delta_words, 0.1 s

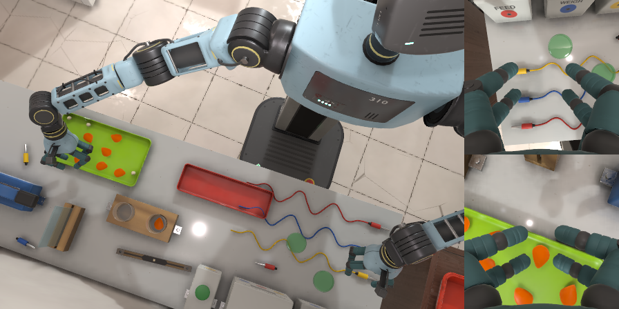R -454 1092 187, 2 86 -50, -100 0 -4, 25, tips 19 -21 109, 19 20 109, -19 20 109, -19 -20 109. L 346 989 -103, -15 93 -34, -91 0 41, 53, tips 18 35 131, 19 -34 131, -19 -34 131, -19 35 131. Base. Camera 1136, 1 98 20, 100 -1 0

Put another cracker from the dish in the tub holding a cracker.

R right 3 down 19 away 1 close 1t500500500i500500500m500500500r500499500 L right 0 tipaway 0 open 1t500500500i500499500m500500500r500501500 B500500500
